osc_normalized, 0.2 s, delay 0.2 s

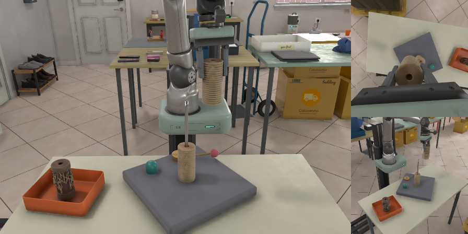R 513 73 404, 17 5 -98, 23 -97 -1, 56. Base. Camera 1335 -32 641, -91 0 -41, 1 100 -2

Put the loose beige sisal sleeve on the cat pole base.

[-0.050, -0.160, 0.041, -0.015, 0.002, -0.036, 0.16, 0.000, 0.000, 0.000]
